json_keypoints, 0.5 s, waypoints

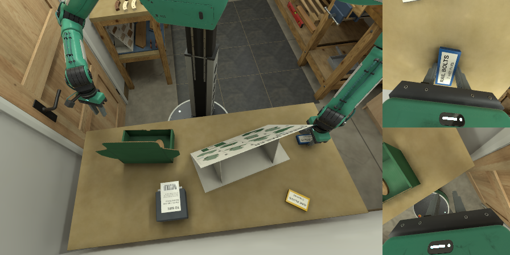R 439 -342 137, 17 0 -98, 0 -100 0, 32. L 260 629 15, -2 7 -100, -94 -34 0, 44. Base. Camera 760 250 876, -43 -18 -89, -28 96 -6
{"right": {"points": [417.7, -341.3, 255.2, 438.5, -315.8, 136.9, 438.5, -367.8, 137.2]}, "left": {"points": [263.1, 621.1, 134.3, 229.9, 618.6, 14.6, 290.5, 640.2, 14.6]}, "base": [0.0, 0.0, 0.000]}

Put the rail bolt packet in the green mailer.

{"right": {"points": [418.0, -341.2, 255.2, 438.8, -315.6, 136.9, 438.8, -367.7, 137.1]}, "left": {"points": [264.2, 620.2, 179.1, 235.4, 618.9, 59.5, 286.5, 637.6, 59.4]}, "base": [-0.1, 0.2, 0.000]}
